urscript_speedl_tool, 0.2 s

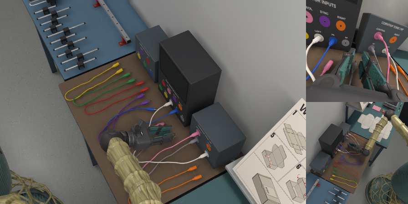R 58 1288 707, 90 30 30, 31 1 -95, 22. Camera 1333, 0 83 55, 100 0 0

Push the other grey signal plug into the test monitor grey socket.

speedl(in_tool([-0.041, -0.001, 0.010, -0.21, 0.00, 0.07]), a=5)
rq_move(205)
